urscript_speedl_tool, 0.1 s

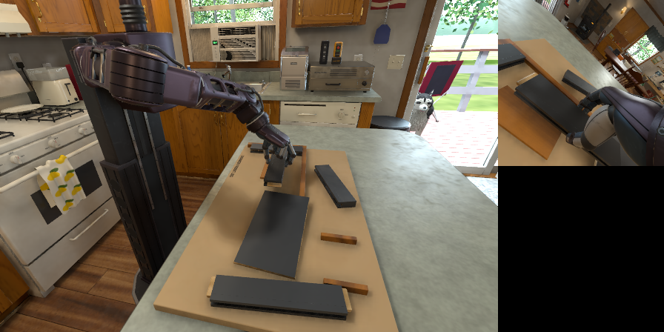R 71 319 607, -1 100 0, 98 0 -22, 39, tips 13 14 105, 20 66 105, 5 66 105, -8 36 47, -18 35 43. Base. Camera 400, -2 48 88, 100 3 0

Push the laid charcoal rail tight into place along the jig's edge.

speedl(in_tool([0.125, 0.075, 0.012, 0.00, 0.00, 0.00]), a=5)
rq_move(179)
set_thumb([0.000, 0.000, 0.000])
set_index([0.000, 0.000, 0.000])
set_middle([0.000, 0.000, 0.000])
set_ring([0.000, 0.000, 0.000])
set_little([0.000, 0.000, 0.000])
set_base([0.000, 0.000, 0.00])
